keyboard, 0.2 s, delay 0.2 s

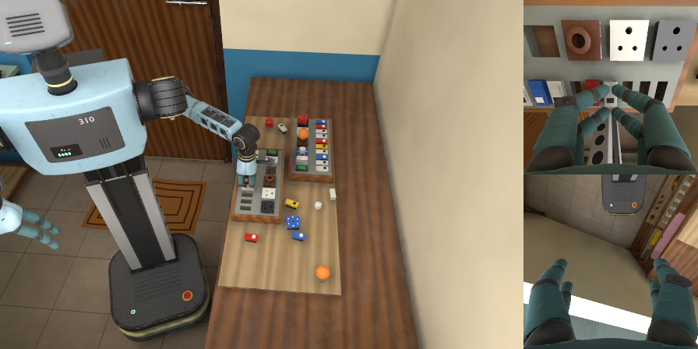R -506 705 412, 0 100 0, 95 0 30, 112, tips 19 -66 131, 19 66 131, -19 66 131, -19 -66 131. L -50 1045 861, -1 100 0, -9 0 -100, 2, tips 19 9 130, 19 -9 130, -19 -8 130, -19 9 129. Base. Camera 1132, 0 76 65, 100 0 0

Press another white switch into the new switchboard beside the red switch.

L> f13 z4 thumb 0 8 4 index 0 -12 6 middle 0 -14 6 ring 0 12 6
